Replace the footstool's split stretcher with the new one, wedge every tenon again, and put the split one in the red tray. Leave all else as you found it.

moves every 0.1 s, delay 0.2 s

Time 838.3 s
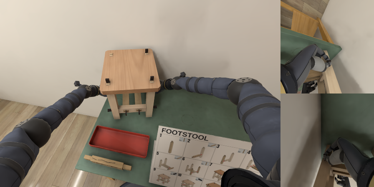C551 R522653407428511569508599493000t515539624i516553626m506545562r490543556l478542551e586577319 L454654402555505583502400504000t516462624i517447625m507455563r490458556l478458551e421592291 E489551

hold
L504500500
R495499500
hold
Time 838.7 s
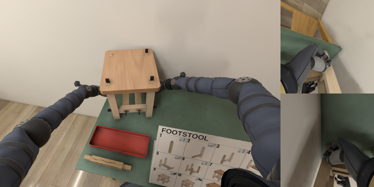C551 R522653407428511569508599493000t516539624i516553626m506545562r490543556l478542551e586577319 L454654402555505583503400504000t516462624i517447625m507455563r490458556l478458551e421592291 E489551

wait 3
Rt501517493i503482492 Lt501483494i503517493
Rt500499500i500499500 Lt501500500i500501500
Rt500498500i499501500 Lt500501500i499499500
Rt499497500i497502499 Lt499502500i499497500
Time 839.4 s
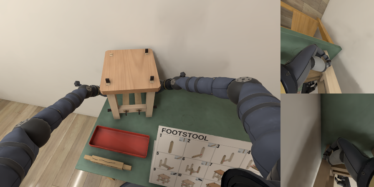C551 R522653406428511569508599493000t517538624i519554626m506545562r490543556l478542551e586577319 L454654402555505583503400504000t516462624i518447625m507455563r490458556l478458551e421592291 E489551

R499500500t499496500i498503499 Lt499503499i499497499
Rt499493500i498508499m500500502r500499502l500499501 Lt499507500i499491500m500500502r500501502l500501501
Rt499493500i498510499m500497504r500497503l501498505 Lt499508500i498491500m500503504r500503503l501503503
Ri499507500m500499505r500498506l500499503 Lt499505500m500501507r500501506l500501504
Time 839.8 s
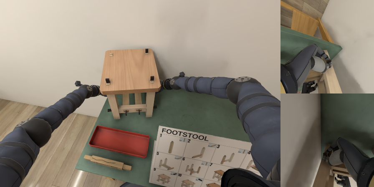C551 R520653406428511569508599493001t516535624i516557625m506545562r490543556l478542551e586577319 L455654402555505583502400504001t516466624i516444625m507455563r490458556l478458551e421592291 E489551

Rm500499508l501499506 Lt500502500m500500504r500501504l500501503
Rr500500503 Li500499500m500500503r500500503l500501505
Ri500499500r500500502l501499504 Lm500500502r500500502
Rm500500502r500500502 Lr500500502l501501504
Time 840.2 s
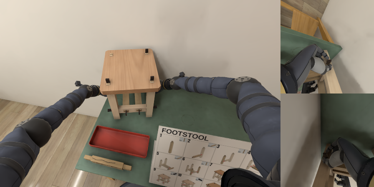C551 R520653406428511569508599493011t515529624i515566625m506543569r490540562l478540556e586577319 L455654402555505583502400504011t515472624i515435625m507457569r490460562l478460555e421592291 E489551

Rm500500502r500500502 Lm500500502r500500502
Rm500500502r500500502 Lm500500502r500500502
Rr500500502l500500501 Lm500500502r500500502
R507500501 L493500499m499500502
R520500502 L480500498m499500502
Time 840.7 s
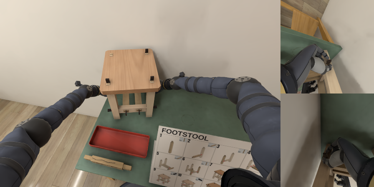C551 R520653406428511569508599493011t515528624i515565625m507543574r490540565l479539559e586577319 L455654402555505583502400504011t515472624i515435625m507457572r490460565l479461559e421592291 E489551

R530499501 L471499497m500499502
R531498498500499499500 L469496497501501501500
R524497490501495498500 L475487497502504503500m500499501
R515495477503489496500 L484473496503508507500
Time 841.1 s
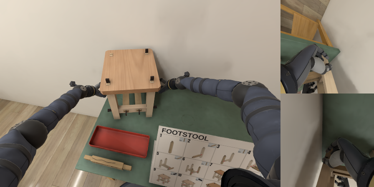C551 R529653407428511569508599493011t515528624i515565625m507543574r490540566l479539560e590579317 L447653401556505583503400504011t515472624i515435625m506457574r490460566l479461559e418592289 E489551

R508492469505484495500 L491461494504511510500
R506491469506482495500 L494456492505512511500e463473494
R505492473506483494500 L495454492504513511500
R505493477507483494500 L495454493503513512500
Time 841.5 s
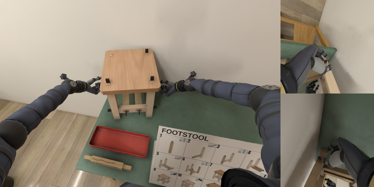C551 R535651396418513556515599500011t515528624i515565625m507543574r490540566l479539560e601577311 L440641398565508576514401499011t515472624i515435625m506456574r490460566l479461559e407587287 E489551

R504493481508483495500 L497454493502513513500
R504494482508483495500 L499454492502513513500
R504494484508483494500 L502454491502512513500
R504494486508483494500 L504454491502512514500e489467502
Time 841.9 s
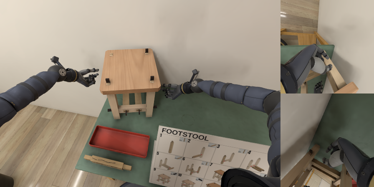C551 R537648386408515535521597515011t515528624i515565625m507543574r490540566l479539560e609576305 L439622395575518563531405490011t515472624i515435625m506456574r490460566l479461559e395574285 E489551

R503495488508483495500 L508455491501512515500e493466503
R504496489508484495500 L512456491501512515500e497467505
R504496490508484495500 L516458491502512515500
R504496490509484495500 L520459491502512515500
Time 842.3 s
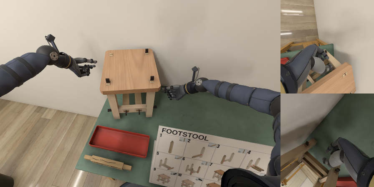C551 R538646380403520514524592532011t515528624i515565625m507543574r490540566l479539560e612576302 L442603390580533550548414481011t515472624i515435625m506456574r490460566l479461559e390561285 E489551

R504497491509484495500e502497500 L525461490502511514500
R504497492509483495500 L528464490502511514500
R504497492509483495500 L531467490502511514500
R504498492508484495500 L533469489503511513500
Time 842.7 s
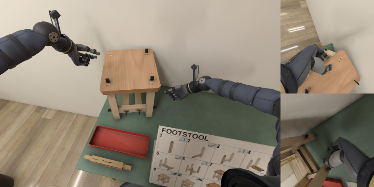C551 R540645375404527494521585549011t515528624i515565625m507543574r490540566l479539560e614575301 L451587386578549538561427469011t515472624i515435625m506456574r490460566l479461559e391549287 E489551

R504498492509484495500 L535470489504511512500e515474509
R503498492509484495500 L535471489504511512500
R503499491509484495500 L534474488504511511500
R503499491509484495500 L532477489504511510500
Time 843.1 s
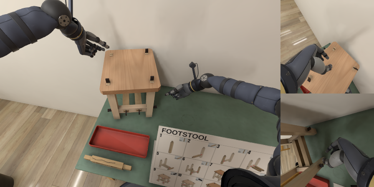C551 R542644370410536475513576564011t515528624i515565625m507543574r490540566l479539560e614575300 L464574381573562529568441456011t515472624i515435625m506456574r490460566l479461559e396538291 E489551

R504500491509484495500 L527480490504510508500
R504500491509484495500 L522483492503508506500
R504500491509484495500 L515489494502505504500
R503500491509484495500
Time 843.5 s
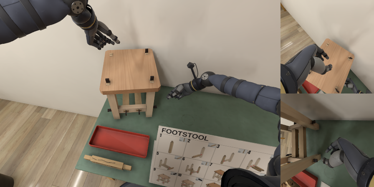C551 R544644366421547460502566575011t515528624i515565625m507543574r490540566l479539560e614574300 L477565376567570522567454442011t515472624i515435625m506456574r490460566l479461559e403530295 E489551

R504500491509483495500 L501499499
R504501490508483495500
R504501490509484495500
R504502489509484496500e503495499 L500500500
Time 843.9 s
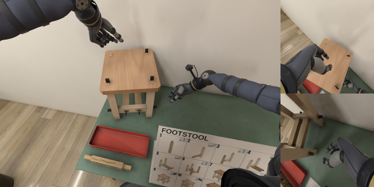C551 R546645362436559450487556582011t515528624i515565625m507543574r490540566l479539560e615574300 L480563375566572521567456440011t515472624i515435625m506456574r490460566l479461559e405528295 E489551

R505502489509484496500
R504502490508483496500
R504502489508483495500
R504502489508483496500
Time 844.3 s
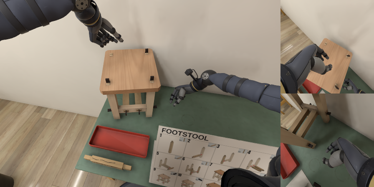C551 R549646357453569445470546584011t515528624i515565625m507543574r490540566l479539560e616572299 L480563375566572521567456440011t515472624i515435625m506456574r490460566l479461559e405528295 E489551

R505503488508483496500
R505503487508483496500
R506503487508484495500
R506503488507483495500
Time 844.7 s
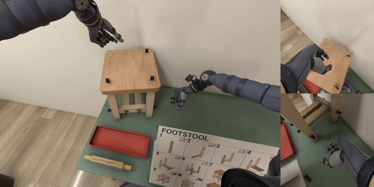C551 R551648352472578444452539579011t515528624i515565625m507543574r490540566l479539560e617572298 L480563375566572521567456440011t515472624i515435625m506456574r490460566l479461559e405528295 E489551

R505504488506483496500
R505504487506483496500
R506504486506482495500
R506504486506482495500
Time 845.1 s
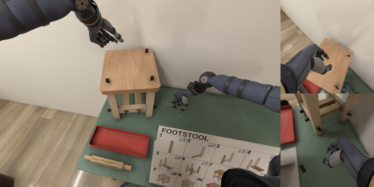C551 R555650346494586449434535567011t515528624i515565625m507543574r490540566l479539560e619571297 L480563375566572521567456440011t515472624i515435625m506456574r490460566l479461559e405528295 E489551

R505503489504486496500e502494500
Re501496500
hold
hold
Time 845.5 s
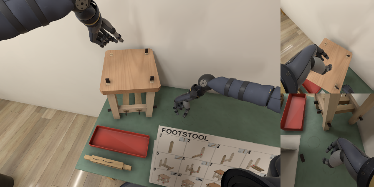C551 R557651342508589455424535555011t515528624i515565625m507543574r490540566l479539560e620569296 L480563375566572521567456440011t515472624i515435625m506456574r490460566l479461559e405528296 E489551

R500500499
Re500496502
Re499490506
Re499486507
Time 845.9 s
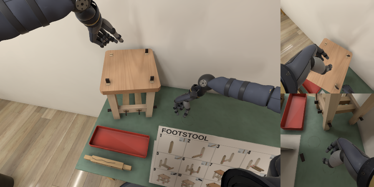C551 R557651342508589454424535555011t515528624i515565625m507543574r490540566l479539560e620569296 L480563375566572521567456440011t515472624i515435625m506456574r490460566l479461559e405528295 E489551

Re499487506
Re498486507
R499500500e497486508
Re497486507
